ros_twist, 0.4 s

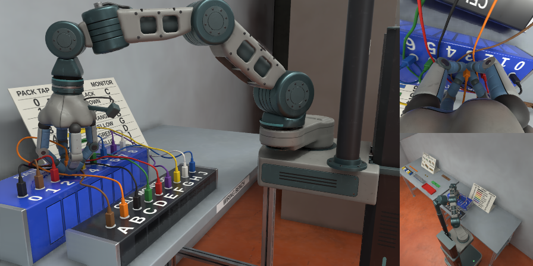R 454 535 122, 11 1 -99, 46 89 6, 6, tips 0 -12 155, 13 0 155, 0 12 156, -11 0 155. Base. Camera -119 1043 360, 45 -87 -23, -89 -46 -1

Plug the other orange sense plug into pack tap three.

twist: {linear: {x: -0.001, y: -0.001, z: -0.014}, angular: {x: 0.00, y: 0.00, z: 0.00}}
gripper: {position: 0.000}
thumb: {thumb_x: 0.000, thumb_y: 0.000, thumb_z: 0.000}
index: {index_x: 0.000, index_y: 0.000, index_z: 0.000}
middle: {middle_x: 0.000, middle_y: 0.000, middle_z: 0.000}
ring: {ring_x: 0.000, ring_y: 0.000, ring_z: 0.000}
cmd_vel: {linear: {x: 0.000, y: 0.000}, angular: {z: 0.000}}
